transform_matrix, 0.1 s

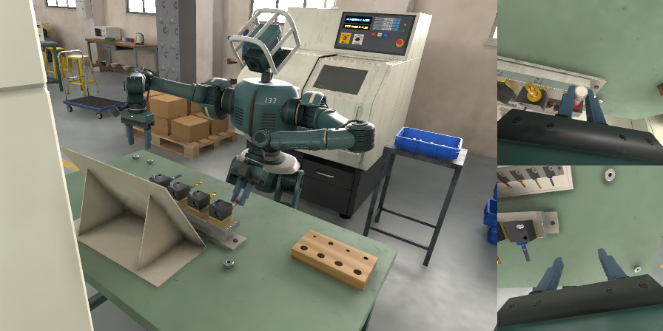R 439 -313 182, 0 -1 -100, 0 -100 1, 66. L 484 112 90, 56 -11 -82, 20 98 1, 21. Base. Camera 1327 496 631, -84 -36 -41, -41 91 6
right matrix: 1.000 -0.003 -0.001 0.439 -0.003 -1.000 -0.008 -0.313 -0.001 0.008 -1.000 0.182; gripper: 0.066
left matrix: -0.806 0.195 0.559 0.484 0.163 0.981 -0.107 0.112 -0.569 0.005 -0.822 0.090; gripper: 0.021
base: 0.000 0.000 0.000

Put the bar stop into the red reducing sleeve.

left matrix: -0.807 0.185 0.561 0.501 0.155 0.983 -0.102 0.108 -0.570 0.005 -0.822 0.090; gripper: 0.000
